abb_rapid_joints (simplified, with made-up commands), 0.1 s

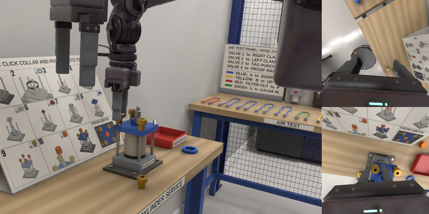R joints 100 12 -112 82 -72 13 143, 514 -31 144, 0 0 -100, 29 -96 0, 33. L joints 141 60 -128 124 -84 23 27, 392 273 287, 0 0 -100, 86 -50 0, 110. Torso joints 785. Base. Camera 26 678 358, 45 -87 -21, -88 -48 8
T_ROB_R: MoveAbsJ [100.2,11.6,-112.0,81.5,-71.8,12.6,143.3], v10, fine, tool0;
T_ROB_R: g_MoveTo 33.3;
T_ROB_L: MoveAbsJ [141.0,60.2,-127.6,124.3,-84.0,23.5,27.0], v10, fine, tool0;
T_ROB_L: g_MoveTo 110.0;
Set_torso [785.1];
Set_base [0.0,0.0,0.0];

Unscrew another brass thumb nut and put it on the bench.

T_ROB_R: MoveAbsJ [100.2,11.7,-112.0,81.6,-71.7,12.5,143.2], v10, fine, tool0;
T_ROB_R: g_MoveTo 3.1;
